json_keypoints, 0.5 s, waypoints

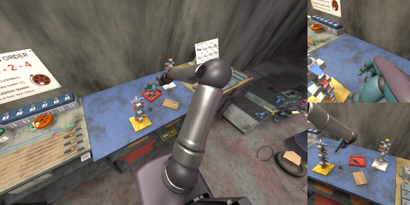R 573 -26 1075, -23 45 -86, 89 46 0, 29, tips 15 17 124, 15 77 125, 7 44 74, -10 41 66, -21 39 59. Base. Head -19 48. Camera 17 126 1639, 63 -22 -75, -33 -94 0
{"arm": {"points": [601.1, -79.9, 1178.8, 551.7, -37.4, 1075.1, 595.0, -15.3, 1075.0], "thumb": [14.9, 16.8, 124.4], "index": [14.8, 77.0, 125.5], "middle": [6.5, 43.9, 74.0], "ring": [-9.8, 40.8, 65.7], "little": [-21.1, 39.1, 59.4]}, "base": [0.0, 0.0, 0.000], "head": [-0.340, 0.843]}

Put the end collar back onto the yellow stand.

{"arm": {"points": [606.0, -106.9, 1020.2, 569.7, -53.8, 916.0, 618.0, -43.7, 916.0], "thumb": [15.0, 16.2, 124.4], "index": [14.8, 77.3, 125.5], "middle": [6.5, 43.9, 74.1], "ring": [-9.8, 40.8, 65.8], "little": [-20.8, 39.2, 59.5]}, "head": [-0.338, 0.843]}
